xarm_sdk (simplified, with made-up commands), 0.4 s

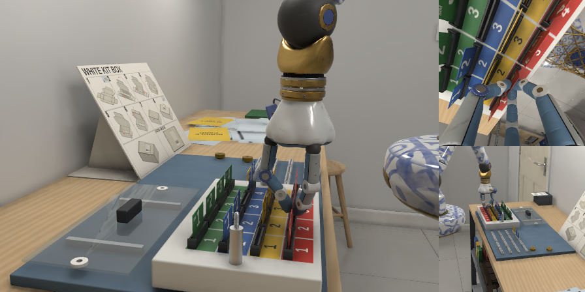R 378 240 93, 0 -2 -100, -100 0 0, 0, tips 0 -9 146, 6 3 146, -5 3 146. Base. Camera 360 818 298, 21 -95 -21, -97 -22 2
arm.set_servo_cartesian([377.7, 240.0, 92.6, -179.8, -1.0, -90.0])
arm.set_gripper_position(0)
arm.move_thumb(0.0, -9.0, 145.8)
arm.move_index(6.2, 3.5, 146.1)
arm.move_middle(-5.4, 3.4, 146.2)
base.move(0.0, 0.0, 0.0)

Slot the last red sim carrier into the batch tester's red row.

arm.set_servo_cartesian([377.4, 239.7, 90.8, -180.0, -1.1, -90.0])
arm.set_gripper_position(31)
arm.move_thumb(0.0, -11.7, 145.9)
arm.move_index(9.5, 5.3, 146.4)
arm.move_middle(-7.8, 4.8, 146.4)
base.move(-0.1, 0.1, 0.0)
